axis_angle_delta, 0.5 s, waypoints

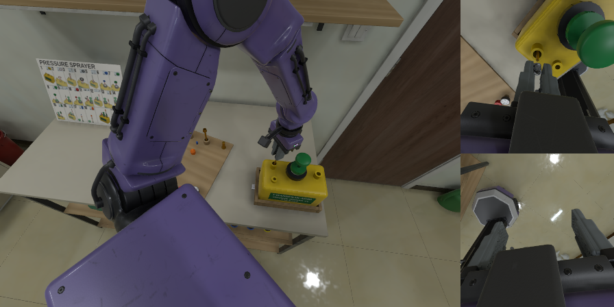R 416 -569 465, 0 0 -100, 0 -100 0, 94. L 448 206 229, 0 0 -100, -28 -96 0, 13. Base. Head 48 56. Camera 97 53 746, 37 42 -83, 74 -67 0

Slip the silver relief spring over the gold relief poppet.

right position: 0.0 0.0 0.0
left position: 0.1 -0.1 -1.1; rotation: -0.01 -0.98 0.22 0.1; gripper: 0.9
base: 0.0 0.0 0.0
head: -0.3 -0.1
